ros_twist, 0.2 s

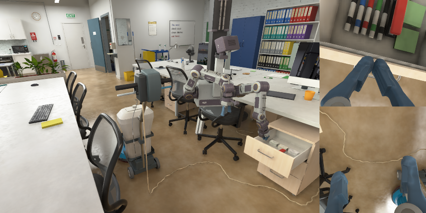R 368 -6 887, 0 4 -100, 63 -78 -3, 72. L 306 353 625, -24 42 -88, 86 51 1, 0. Base. Camera 1488 -456 1407, -93 -1 -38, 0 100 -3

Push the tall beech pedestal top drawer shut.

right_twist: {linear: {x: 0.000, y: 0.000, z: 0.000}, angular: {x: 0.00, y: 0.00, z: 0.00}}
right_gripper: {position: 0.072}
left_twist: {linear: {x: -0.013, y: -0.127, z: -0.084}, angular: {x: -0.03, y: -0.02, z: 0.04}}
left_gripper: {position: 0.001}
cmd_vel: {linear: {x: 0.000, y: 0.000}, angular: {z: 0.00}}
